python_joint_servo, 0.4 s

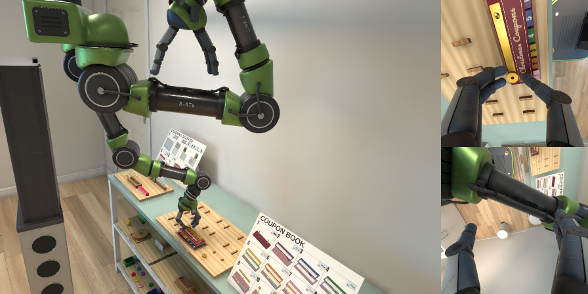R joints 29 78 129 20 115 -14, 233 -344 1628, 0 0 -100, 100 0 0, 126, tips 0 -75 146, 12 74 147, -12 74 147. L joints -22 15 60 8 -111 14, 447 55 866, 6 -1 -100, -99 16 -6, 26, tips 0 22 146, 12 -21 146, -12 -21 147. Torso joints 828. Base. Camera -66 -999 1707, 50 79 -35, 86 -51 6
right.servo_j([0.502, 1.365, 2.256, 0.349, 2.003, -0.246])
right.gripper.move(0.126)
right.move_thumb(0.000, -0.075, 0.146)
right.move_index(0.012, 0.074, 0.147)
right.move_middle(-0.012, 0.074, 0.147)
left.servo_j([-0.393, 0.261, 1.053, 0.144, -1.934, 0.240])
left.gripper.move(0.026)
left.move_thumb(0.000, 0.022, 0.146)
left.move_index(0.012, -0.021, 0.146)
left.move_middle(-0.012, -0.021, 0.147)
torso.move(0.828)
base.move(0.000, 0.000, 0.000)

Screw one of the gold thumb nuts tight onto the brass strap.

right.servo_j([0.503, 1.364, 2.256, 0.350, 2.003, -0.246])
left.servo_j([-0.292, 0.160, 1.191, 0.589, -1.638, 1.098])
left.move_index(0.012, -0.022, 0.146)
